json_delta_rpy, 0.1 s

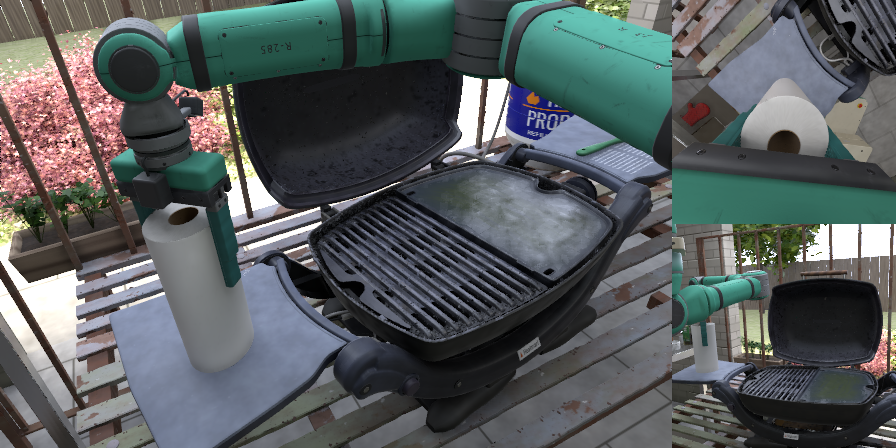R 187 620 403, 0 0 -100, 0 -100 0, 90. Camera -207 254 791, 77 32 -55, 34 -94 -8

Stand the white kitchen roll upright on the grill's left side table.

{"arm": {"grip": 1.00}}
